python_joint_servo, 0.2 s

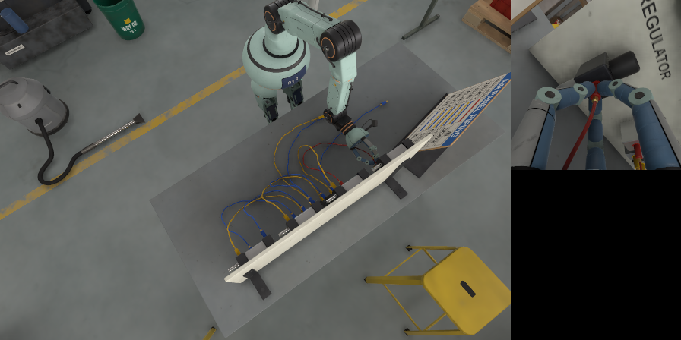R joints 3 56 114 -4 -79 60, 650 -18 941, 99 1 -11, 7 -86 50, 6, tips 0 -10 145, 9 5 145, -11 6 146. Torso joints 314. Base. Camera 835 -601 2083, -35 14 -93, 55 83 -8
arm.servo_j([0.051, 0.985, 1.992, -0.067, -1.381, 1.055])
arm.gripper.move(0.006)
arm.move_thumb(0.000, -0.010, 0.145)
arm.move_index(0.009, 0.005, 0.145)
arm.move_middle(-0.011, 0.006, 0.146)
torso.move(0.314)
base.move(0.000, 0.000, 0.000)

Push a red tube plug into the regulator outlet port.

arm.servo_j([0.051, 0.989, 1.980, -0.067, -1.372, 1.056])
arm.gripper.move(0.022)
arm.move_thumb(0.000, 0.013, 0.130)
arm.move_index(-0.020, -0.011, 0.121)
arm.move_middle(0.020, -0.011, 0.120)
